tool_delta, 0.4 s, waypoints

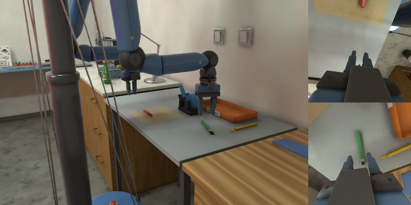R 218 350 1032, 0 100 1, 99 0 12, 44. L -135 343 1386, 0 100 0, -90 0 -43, 24. Base. Camera 426, -1 28 96, 100 2 0

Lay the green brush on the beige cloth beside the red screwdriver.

R495505500499499500500 L500500500 B500500500
